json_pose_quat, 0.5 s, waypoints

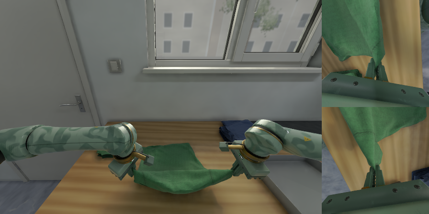R 453 -289 110, 18 1 -98, 98 0 18, 4. L 457 114 104, 18 -1 -98, -84 52 -16, 6. Base. Head 0 25. Camera 179 0 516, 91 0 -42, 0 -100 0
{"right": {"position": [0.453, -0.289, 0.110], "rotation": [0.058, 0.704, 0.705, 0.066], "gripper": 0.004}, "left": {"position": [0.457, 0.114, 0.104], "rotation": [0.078, -0.487, 0.868, -0.048], "gripper": 0.006}, "base": [0.000, 0.000, 0.000], "head": [0.000, 0.438]}

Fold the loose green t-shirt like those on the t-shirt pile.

{"right": {"position": [0.397, -0.289, 0.096], "rotation": [0.004, 0.707, 0.708, 0.006]}, "left": {"position": [0.401, 0.113, 0.091], "rotation": [0.004, -0.502, 0.865, -0.009], "gripper": 0.007}}
